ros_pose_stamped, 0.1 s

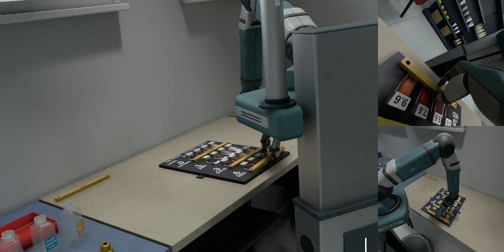R 348 -16 34, -7 29 -95, -95 -31 -2, 5, tips 16 32 124, 16 59 125, 7 44 64. Base. Camera -978 708 582, 92 -31 -26, -34 -93 -11
pose: {position: {x: 0.3479, y: -0.0165, z: 0.0337}, orientation: {x: -0.802, y: 0.577, z: 0.116, w: 0.097}}
gripper: {position: 0.0050}
thumb: {thumb_x: 0.0160, thumb_y: 0.0318, thumb_z: 0.1244}
index: {index_x: 0.0158, index_y: 0.0594, index_z: 0.1252}
middle: {middle_x: 0.0067, middle_y: 0.0441, middle_z: 0.0645}
base: {forward: 0.0000, left: 0.0000, turn_left: 0.000}

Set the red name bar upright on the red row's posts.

pose: {position: {x: 0.3477, y: -0.0170, z: 0.0318}, orientation: {x: -0.803, y: 0.577, z: 0.115, w: 0.097}}
gripper: {position: 0.0000}
thumb: {thumb_x: 0.0162, thumb_y: 0.0380, thumb_z: 0.1229}
index: {index_x: 0.0166, index_y: 0.0535, index_z: 0.1234}
middle: {middle_x: 0.0066, middle_y: 0.0441, middle_z: 0.0647}
